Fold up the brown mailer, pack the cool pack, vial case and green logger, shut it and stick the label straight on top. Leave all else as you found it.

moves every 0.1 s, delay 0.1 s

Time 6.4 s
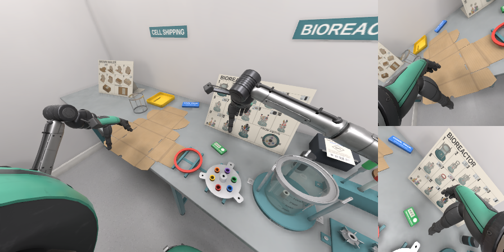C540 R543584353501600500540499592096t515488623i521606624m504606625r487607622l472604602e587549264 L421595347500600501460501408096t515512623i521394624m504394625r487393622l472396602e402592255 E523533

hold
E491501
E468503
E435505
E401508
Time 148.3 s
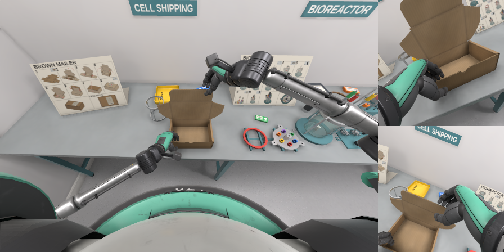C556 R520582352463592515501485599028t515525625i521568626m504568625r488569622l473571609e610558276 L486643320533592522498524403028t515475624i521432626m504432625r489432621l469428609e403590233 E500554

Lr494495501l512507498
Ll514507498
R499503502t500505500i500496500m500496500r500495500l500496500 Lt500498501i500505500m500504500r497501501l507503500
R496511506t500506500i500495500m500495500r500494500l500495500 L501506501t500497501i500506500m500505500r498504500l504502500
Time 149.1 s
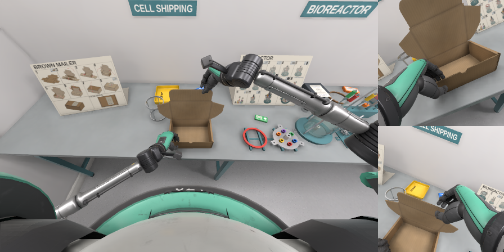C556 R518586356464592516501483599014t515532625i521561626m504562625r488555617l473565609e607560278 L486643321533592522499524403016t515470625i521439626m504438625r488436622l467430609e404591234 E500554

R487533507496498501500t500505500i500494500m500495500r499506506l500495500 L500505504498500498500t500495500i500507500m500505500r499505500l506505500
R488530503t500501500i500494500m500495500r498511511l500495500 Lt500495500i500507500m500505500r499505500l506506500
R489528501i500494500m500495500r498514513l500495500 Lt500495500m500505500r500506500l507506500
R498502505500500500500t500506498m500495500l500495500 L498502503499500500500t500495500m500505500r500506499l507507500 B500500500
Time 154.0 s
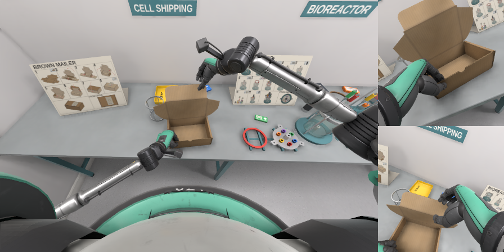C556 R513581360462593504498494600039t515520624i521574625m504574625r487575621l473576609e600558285 L486643322532592522499524403000t516462624i519449626m505450623r487450622l465448610e404591235 E500554

R486507534483494496500 Lt498480492l508501499
R491516524483496497500
R496523511485498498500
R500525499490500498500
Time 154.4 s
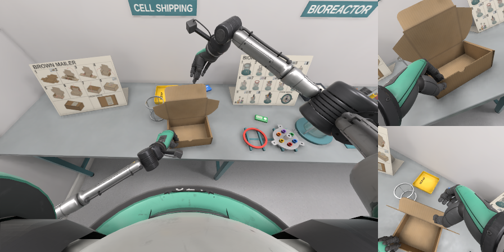C556 R508585372468592477490521597039t515520624i521574625m504574625r487575621l473576609e583554297 L487643322532592522499524403000t516462624i519449626m505450623r487451622l465448610e405591235 E500554

R501523490495500499500
R502522485
R502518485
R501510491
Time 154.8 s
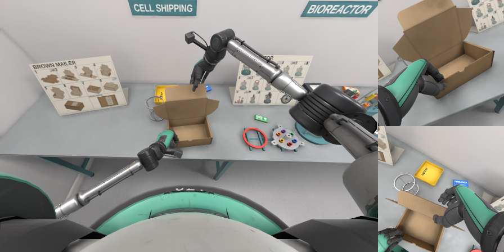C556 R508595369470589467489531594039t515520624i521574625m504574625r487575621l473576609e581557297 L487643322532592522499524403000t516462624i519449626m505450623r487451622l465448610e405591235 E500554

hold
hold
R499499500501500500500t500501500i500499500m500499500l500499500
R499498500502500500500t500505500i500495500m500495500r500496500l500495500 L500503499
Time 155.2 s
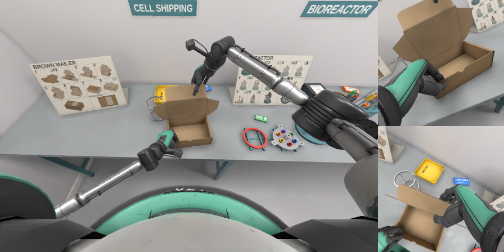C556 R508598366470590468489531595039t515520624i521574625m504574625r487575621l473576609e582558295 L487643322532592522499524403000t516462624i519449626m505450623r487451622l465448610e405591235 E500554

R499498499503499500500 L500504499
R499498499503499501500t500505500i500495500m500495500r500496500l500495500 L499505499t497480492
R499499499503499501500t500504500i500495500m500495500r500496500l500495500e506498498 L499505499
R500499499503499500500t500504500i500495500m500495500r500496500l500495500 L499506499
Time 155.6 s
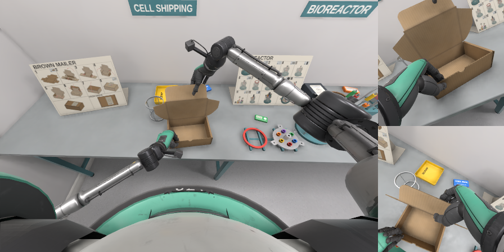C556 R508597366469591471488527596030t515524624i521569625m504569625r487571621l473572609e583559295 L487643322532592522499524403000t516462624i519449626m505450623r487451622l465448610e405591235 E500554

R499499500t499504500i500495500m500495500r500496500l500495500
R499500500t499504500i500495500m500495500r500496500l500495500 Lt496481493m500504498
Rt500505500i500495500m500495500r500496500l500495500
R500500501t500504500i500495500m500495500r500496500l500495500
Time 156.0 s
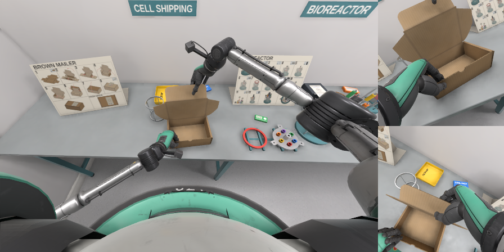C556 R507597366470591473487524596019t515529624i521563625m504563625r487566621l473566609e585558295 L487643322532592523499524403000t516462624i519449626m505450623r487451622l465448609e405591235 E500554

Rt500505500i500495500m500495500r500496500l500495500
Rt500505500i500495500m500495500r500496500l500495500
Rt500505500i500495500m500495500r500496500l500495500
R500500500501500500500t500505500i500494500m500495500r500496500l500495500
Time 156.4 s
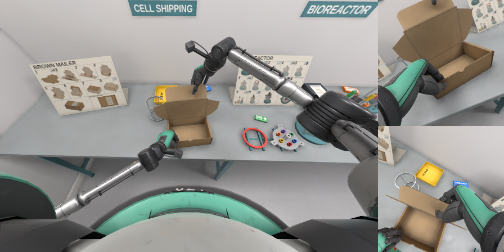C556 R508597366470591473487524596008t515534625i521557626m504557625r487561621l473559609e585558294 L487643322532592523499524403000t515462624i519449626m504450623r487451622l465448609e405591235 E500554

R500498497507500501500t500505500i500494500m500495500r500496500l500495500
R501497494514500502500t500501499i500498499m500500499r500495500l500495500
R501497492517500502500t501509496i500495497m500499498r500490500l500495500
R501497492517500502500t502518493i499490495m500498498
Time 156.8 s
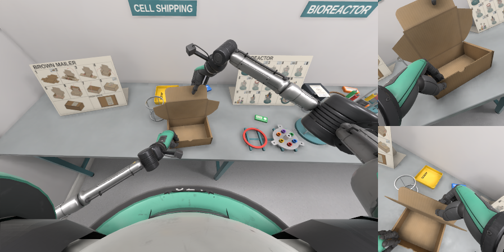C556 R508596365468593483487514598002t515536625i521554627m504552625r487556621l472553609e589560292 L487643322532592523499524403000t515462624i519448626m504450623r487451622l465448609e405591235 E500554

R501498492517500503500t502524490i499489494m500496498
R501498493517500503500t502522492i499490496r501497499l501498499 Lt495482492m500504497l509502500
R501498493517500503500t502520492r501496498
R501499493517500503500m500496498
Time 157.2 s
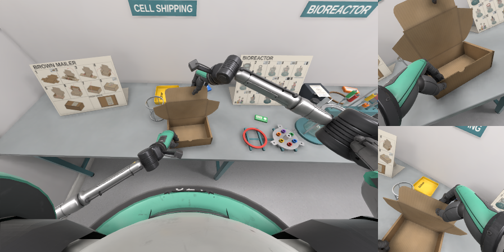C556 R508595362465593509487485598000t515539624i521553625m504552624r487550622l472551610e598565283 L487643322532592523499524403000t515462624i519449626m504450623r487451622l465448610e405591235 E500554

R501500493517501502500i499489495
R501501492517501502500r501497499
R500501492517500503500e508513481
R501502492517500503500e506514480
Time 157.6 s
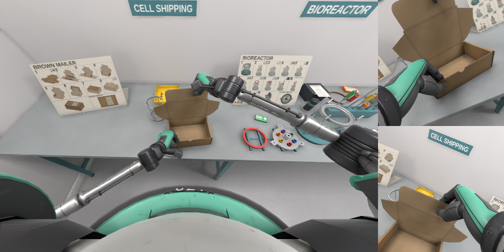C556 R508595360462588530488463592000t515539624i520553625m504552624r487549622l472551609e602569276 L487643322532592522499524403000t515462624i519449626m504450623r487451622l465449610e405591235 E500554

R500503494517501503500e502518479
R500504498517501502500
R499505504517501502500
R498507508516501502500
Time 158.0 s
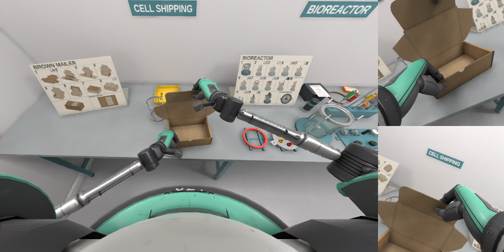C556 R509596358459576550489441580000t515539624i520553625m504552624r487549622l472551609e603576268 L487643322532592523498524403000t515462624i519449626m504450623r487451622l465449610e405591235 E500554

R499506507510500502500
R499504504504500501500
hold
hold
